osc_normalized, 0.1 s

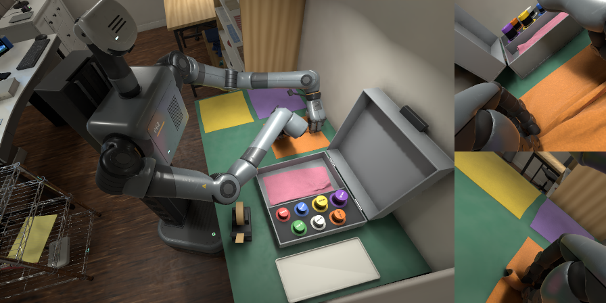R 468 221 775, -2 4 -100, -40 92 5, 0, tips 18 46 119, 25 59 124, 6 56 122, -13 42 57. L 615 285 775, 3 -5 -100, -40 91 -6, 0, tips 18 -46 119, 25 -60 124, 6 -54 121, -13 -41 57. Base. Camera 476 -449 1599, -22 55 -80, 97 19 -13

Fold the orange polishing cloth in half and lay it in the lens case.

[0.000, 0.000, 0.000, 0.000, 0.000, 0.000, 1.00, 0.000, -0.008, 0.010, 0.000, 0.000, 0.000, 0.000, 0.007, 0.003, 0.000, 0.000, 0.000, 0.000, 0.000, 0.000, 0.000, 0.000, 0.000, 1.00, 0.000, 0.000, 0.000, 0.000, 0.000, 0.000, 0.000, 0.000, 0.000, 0.000, 0.000, 0.000, 0.000, 0.000, 0.000]
